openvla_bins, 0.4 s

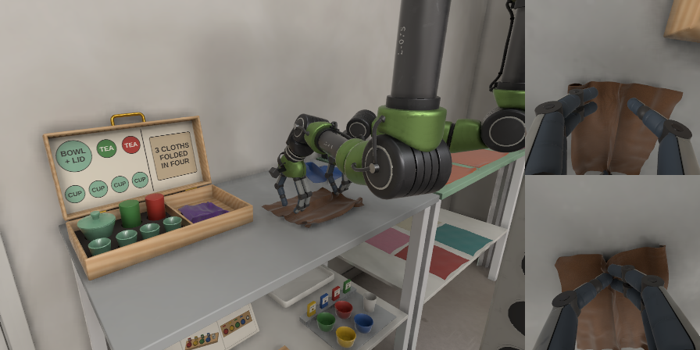R 249 47 1098, 1 95 32, 62 25 -74, 0, tips 0 -9 144, 12 2 146, -12 3 146. L 85 84 959, 3 95 31, -64 -22 73, 41, tips 0 30 145, 12 -28 147, -12 -29 147. Base. Camera 1290, -1 -95 -32

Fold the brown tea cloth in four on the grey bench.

128 128 128 128 128 128 0 128 128 128 128 128 128 128 128 128 129 144 136 127 129 129 83 128 128 128 128 128 128 128 128 128 128 128 128
